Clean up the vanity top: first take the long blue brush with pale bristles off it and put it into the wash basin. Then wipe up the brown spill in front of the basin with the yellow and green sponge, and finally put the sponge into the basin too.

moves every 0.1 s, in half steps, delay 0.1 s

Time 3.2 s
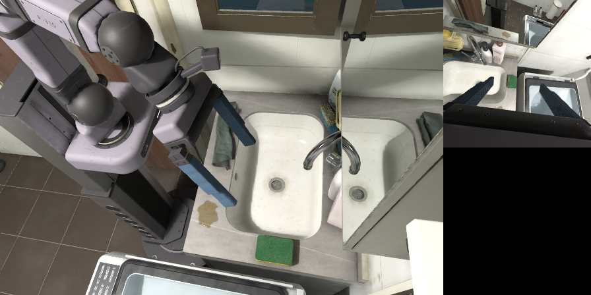C557 R486621314545584469471481406128e390556377

hold
R503504508498496501500
R509510520495490503500
R516516533493482507500
R521520544491474509500
R523524550490470510500
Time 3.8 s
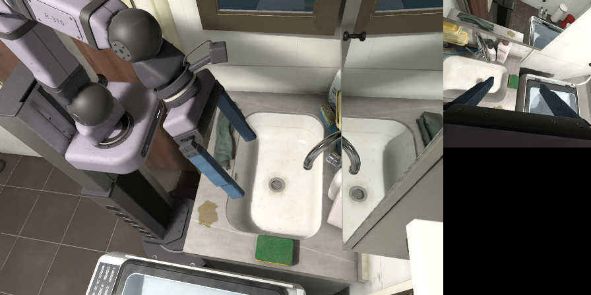C557 R489624321545584470485475404128e390556376

R523526554490470510500
R525526553489468508500
R525526553490468507500
R523526554490468507500
R525526553489470508500
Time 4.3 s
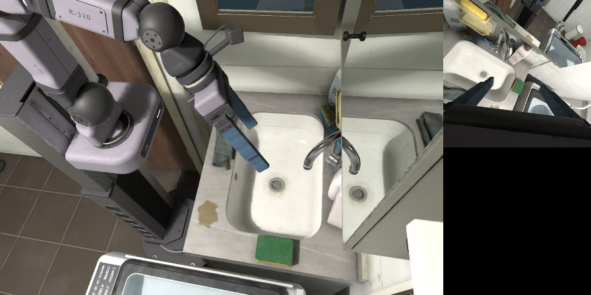C557 R496631336546585474515464408128e391555374

R525526553489470508500
R525526553490468507500
R525526553490468507500
R523526554489470508500
R526524555487468506500
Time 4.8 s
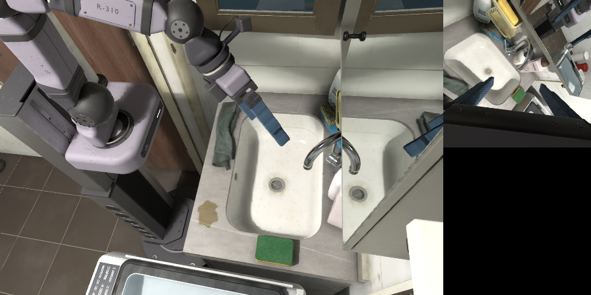C557 R503639350546586478543456421128e397555373

R526526555489468505500
R525526553489468505500
R526526555489468505500
R526526558489470505500
R526528558488470504500
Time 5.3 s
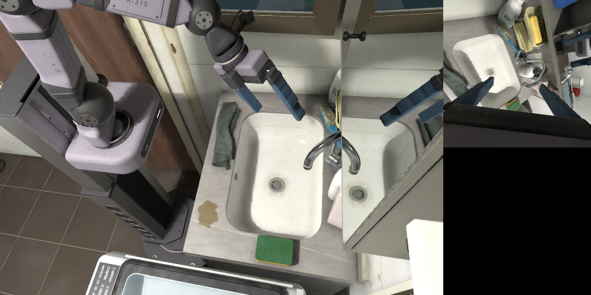C557 R510646366548586482567451443128e406556374

R526528558488468504500
R527526557490468502500
R528528558490468502500
R527528559488468501500
R528528561487468502500
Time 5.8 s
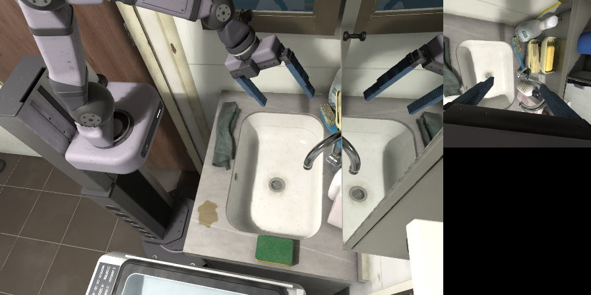C557 R517653382550585486581448472128e415558377

R528530561488468501500
R528530561488470501500
R527528559490470500500
R525522553492474499500
R517518539493482500500
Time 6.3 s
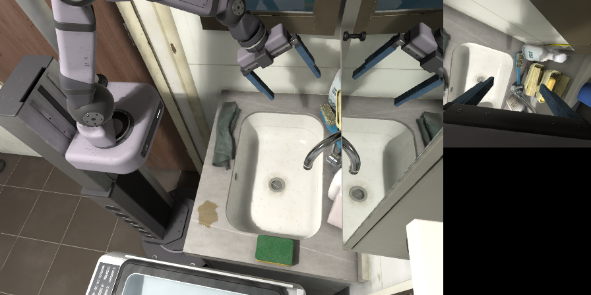C557 R525661398553584491585447501128e425562383

R510510522496488501500
R506504508
hold
hold
hold
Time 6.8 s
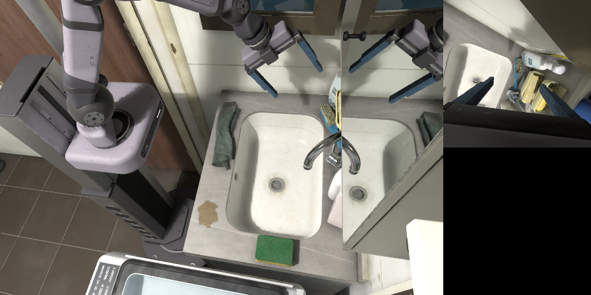C557 R526662401553584492585448507128e427563384

R499508498e497506500
R499520498e497520500
R500532500e497532500
R501542502e500540500
R500552500e504544502
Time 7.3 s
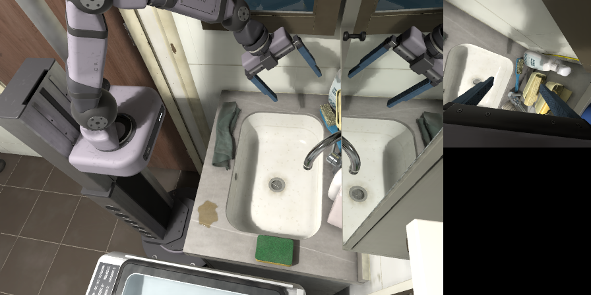C557 R526669401553584492585447507128e428569384

R500552500e504544502
R500544500e500540500
R500538500e498538501
R500536500e497538500
R500538500e497538500
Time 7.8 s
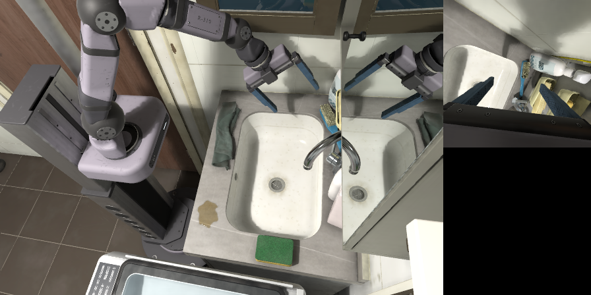C557 R526682401553584492585447507128e428581384

R500538500e497540500
R500542500e498542501
R500542500e500542500
R500544500e500542500
R500542500e500540500
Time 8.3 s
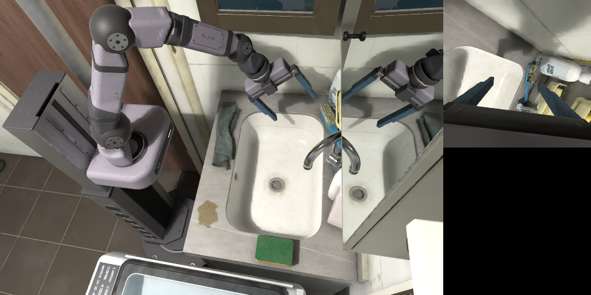C557 R526693401553584492585447507128e428592384

R500538500e498540501
R500530500e494538499
R500518500e493528497
hold
hold
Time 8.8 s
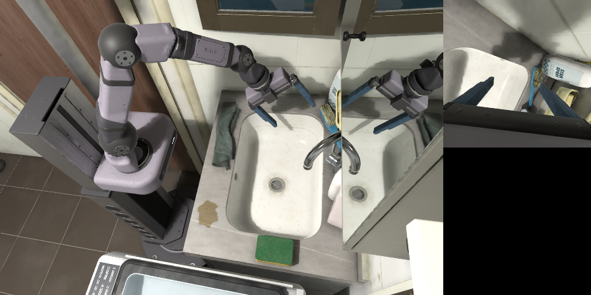C557 R526700401553584492585447507128e427600384

hold
hold
hold
R516510499499500496500
R532518497500500493500
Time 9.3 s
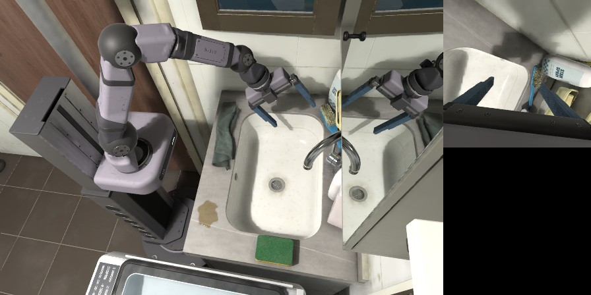C557 R527701401554584492584446507128e428601384

R543524495501498492500
R545526495503498490500
R548526496500498490500
R548526496500498490500
R546526500
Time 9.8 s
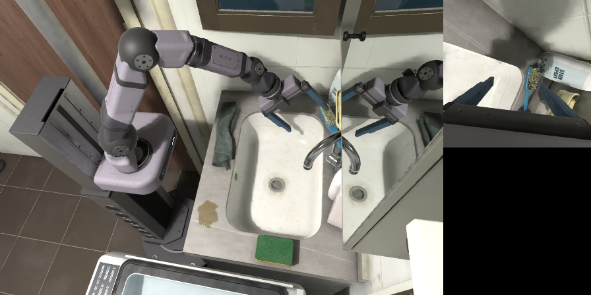C557 R539707400560580493580440508128e436605385

R542528500500500497500
R534530503
R525530504498500504500
R514530502497502510500
R506528501497500510490
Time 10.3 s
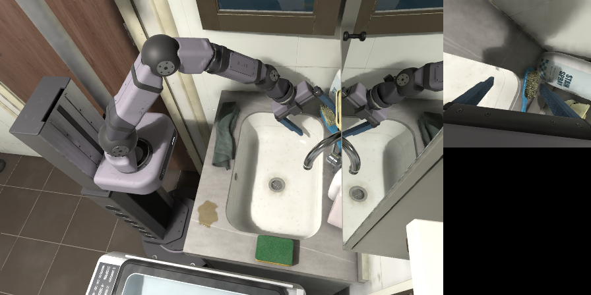C557 R548716400559581492581442508128e447614388

R502514499497494507500
R497498495497490507479
R494490495497488507500
R494490495497488507480
R495488496499488506500
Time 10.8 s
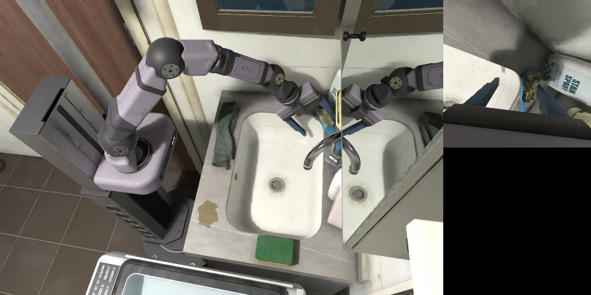C557 R547716399554584495584448517079e447614386

R496488498499486506481
R495486496497486507500
R494488495497488507482
R497488495499488506500
R496490498499488506500
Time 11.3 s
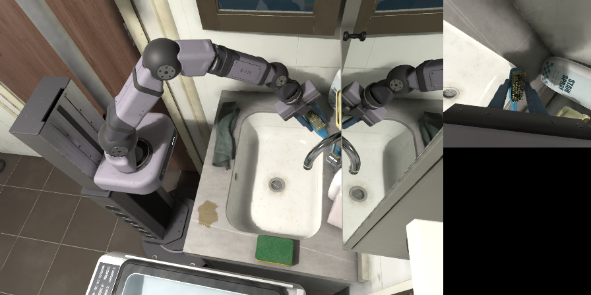C557 R546713398549587500584453528042e446613384

R497494500498492504500
hold
hold
R502500499500500500482
hold
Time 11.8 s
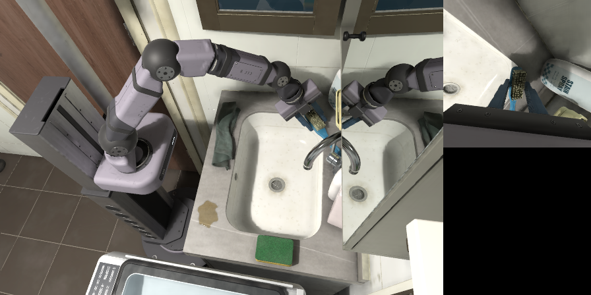C557 R546712398548588501583455531042e446613383

hold
hold
hold
hold
R490492514
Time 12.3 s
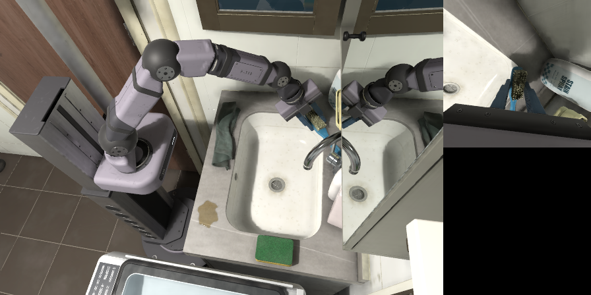C557 R546712398548588501583455531036e446613383

R478484528
R460484530
R446492523500500503500
R435498509501506504500
R434506490499514508500
